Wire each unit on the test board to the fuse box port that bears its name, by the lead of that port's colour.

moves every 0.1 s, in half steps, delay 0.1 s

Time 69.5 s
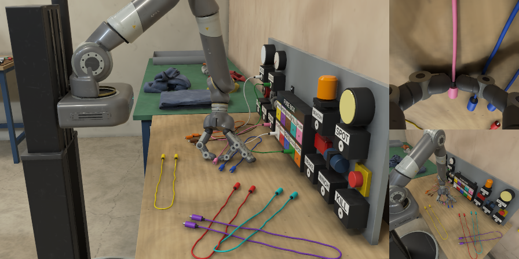C519 R519644584494595468594495467003t500484656i530624658m500510658r470623659e495488578

R501484498t500509496i500493506m500486492r500493506
R499466497497498501500i500492506m500487493r500492506
R503444493500486500500t500506498i500492506m500491496r500492506
R507432488500472500500t500503499i500492506m500495498r500492506
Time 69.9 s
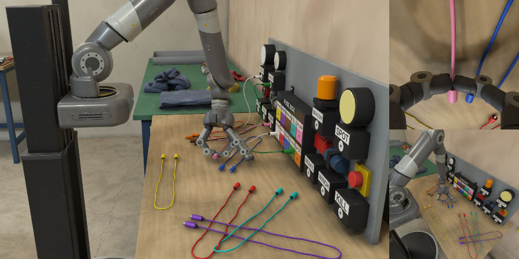C519 R519639583494594468595495469000t500485657i530616664m500509658r470614666e493485577

R510430480500458500500t500504499i500492505m500494498r500492505
R514436475500446500500t500506497i500492505m500492496
R516444470499440497500t500507497i500492505m500490495r500497502
R516452470499438497500t500508496i500492505m500488494r500496502
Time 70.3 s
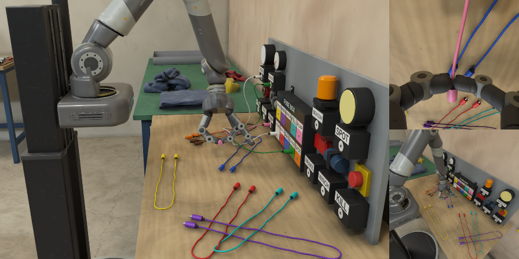C519 R523622578509595469599494510000t500485657i530605671m500509659r470605672e478471571

R516460470500438500500t500509495i500493504m500487492
R516466468500436500500t500510495i500496502m500485492r500498501
R521476467501436498500r500497501
R527486468501436498500i500498501e475486463
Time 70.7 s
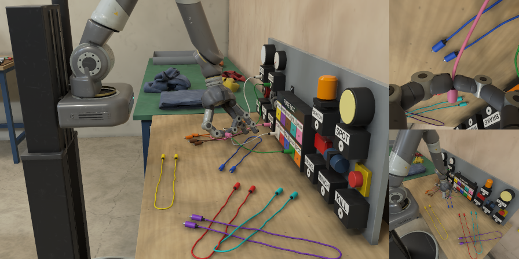C519 R527615571523595477583493556000t500486658i530599675m500509659r470602674e468464564

R534494468501436498500m500485491r500497501
R538498467503438499500t500510494r500496502
R541496471503444499500
R543496476503450499500
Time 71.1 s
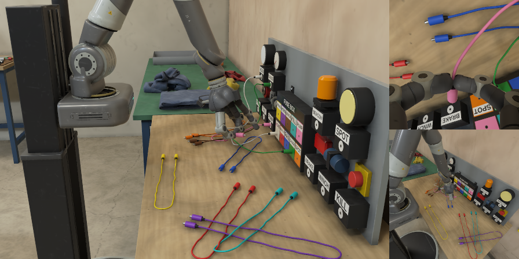C519 R535614565532594492548491587000t500486658i530598676m500509659r470597676e467463555

R545500478502454501500
R545500478500458500500
R544500480500460500500
R548502482502458501500
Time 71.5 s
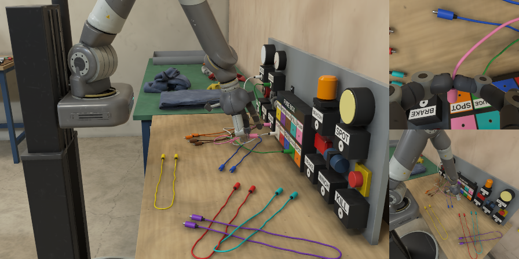C519 R545614561532595503517491598000t500486658i530598676m500509659r470596676e470468538

R553504479503456499500
R555504478503456499500
R555504484503464499500
R551504489503474499500
